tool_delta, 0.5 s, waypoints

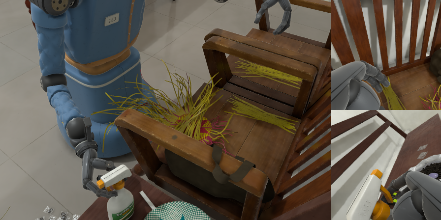R -136 696 399, 89 24 -38, -42 13 -90, 20, tips 16 19 123, 25 68 123, 6 44 65, -13 41 58. L 362 503 929, -48 83 -28, -79 -26 56, 60, tips 17 -9 124, 27 -85 125, 6 -85 125, -16 -85 121. Camera 859, 0 71 71, 100 0 0

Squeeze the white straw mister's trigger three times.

R498497501500500500485t503526493i499481495m500501498r500501498 L500500500500500500499t500500500i500500500m500500500r500500500
